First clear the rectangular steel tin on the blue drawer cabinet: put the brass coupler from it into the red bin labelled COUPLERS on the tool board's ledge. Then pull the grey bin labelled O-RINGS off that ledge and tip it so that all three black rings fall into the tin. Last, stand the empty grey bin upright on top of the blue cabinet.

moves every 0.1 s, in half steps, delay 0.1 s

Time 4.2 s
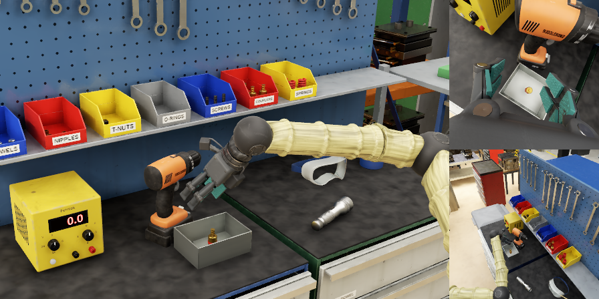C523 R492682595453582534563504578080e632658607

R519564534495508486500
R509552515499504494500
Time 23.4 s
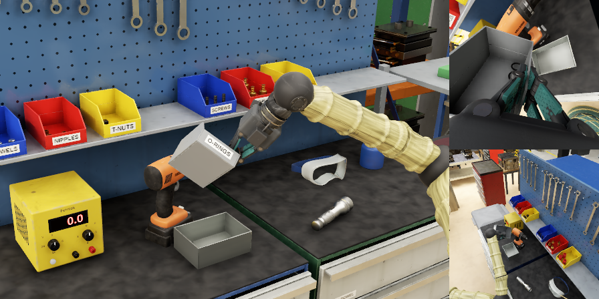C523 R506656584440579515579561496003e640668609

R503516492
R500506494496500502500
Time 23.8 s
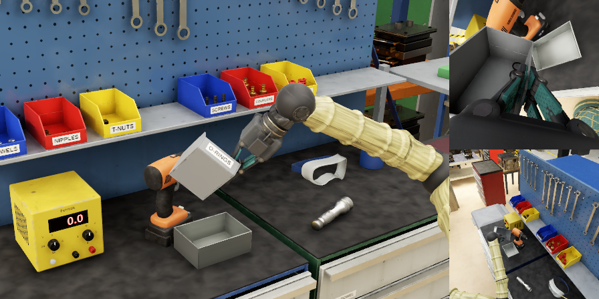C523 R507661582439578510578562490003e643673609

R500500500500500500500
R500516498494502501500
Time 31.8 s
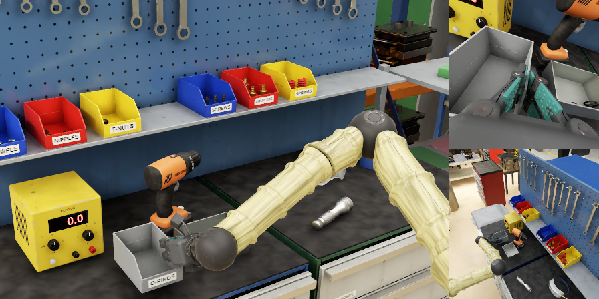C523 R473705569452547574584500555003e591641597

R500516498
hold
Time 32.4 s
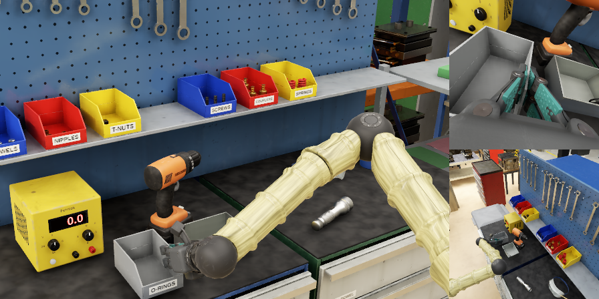C523 R473710569452547574584500555003e590642597

hold
hold
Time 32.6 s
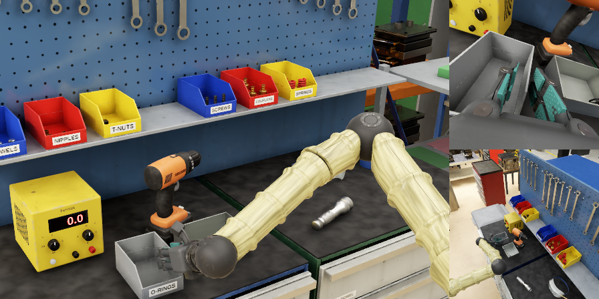C523 R473710569452547574584500555043e590642597

hold
hold
R504494494
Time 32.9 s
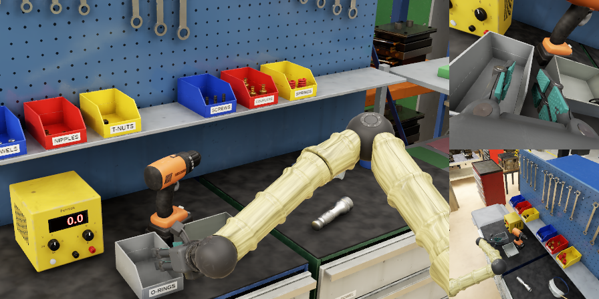C523 R473710569452547574584500555045e590642597

R509482485
R516466473
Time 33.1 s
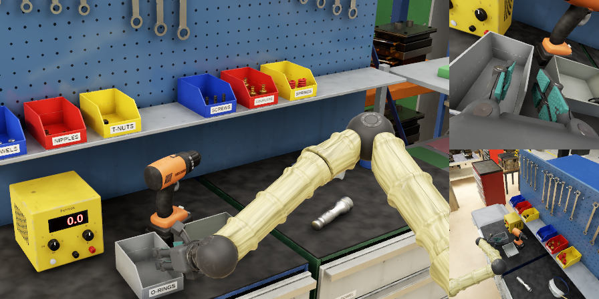C523 R474710569452547574584500555045e590642597

R523454464
R526444458
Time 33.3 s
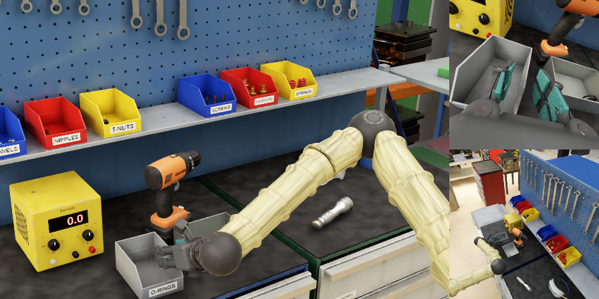C523 R476705565452547574584500555045e591640596

R528436454
R530432454
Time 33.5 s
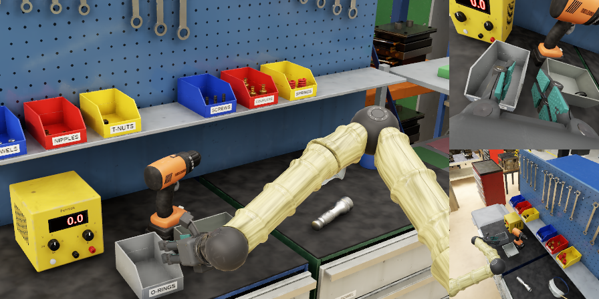C523 R479699561451547574584500555045e592638596

R528432456
R523442464
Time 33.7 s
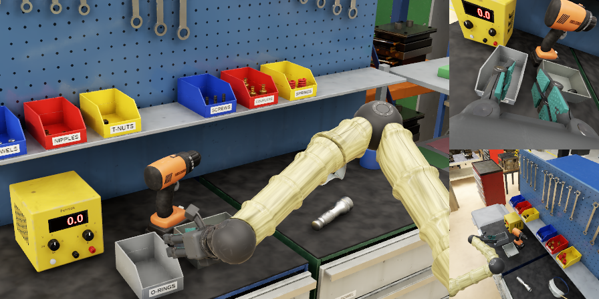C523 R482691556451547574584500555045e593634594

R516456473
R509474485
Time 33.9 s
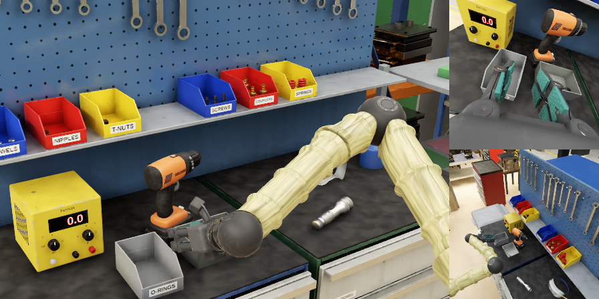C523 R485685552451547574584500555045e594631593

R505490492
hold
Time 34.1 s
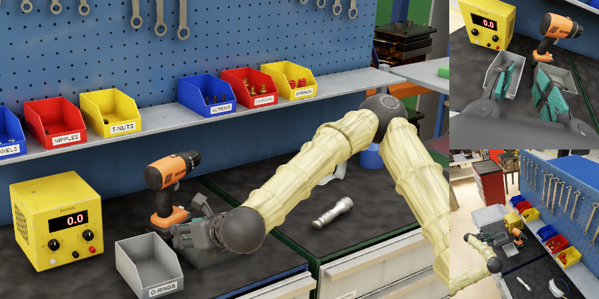C523 R485683551452547574584500555045e594629593

hold
hold
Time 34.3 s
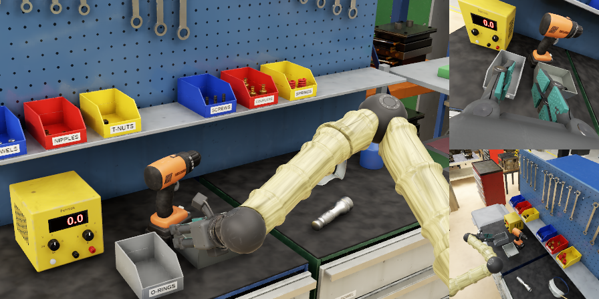C523 R485683551452547574584500555045e594629592

hold
hold
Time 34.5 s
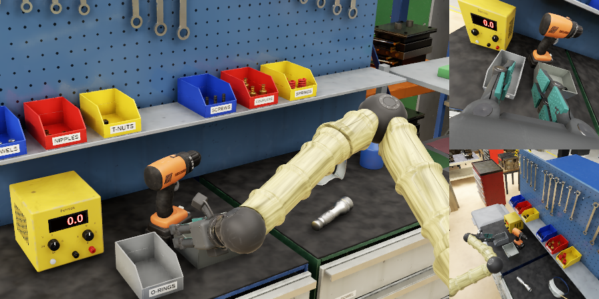C523 R485683551452547574584500555045e594629592

hold
hold
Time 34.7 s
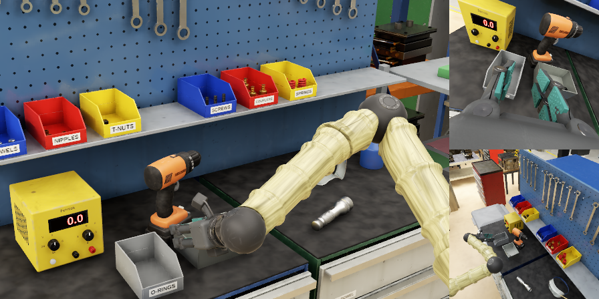C523 R485683551452547574584500555045e594629592

hold
hold
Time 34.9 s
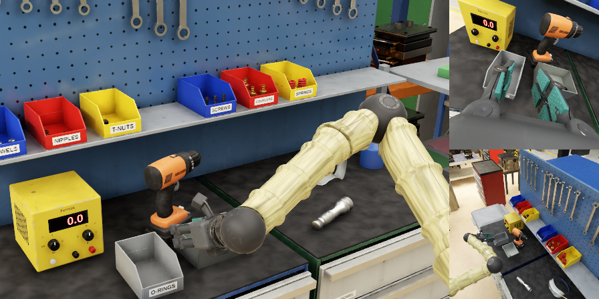C523 R485683551452547574584500555045e594629592

done
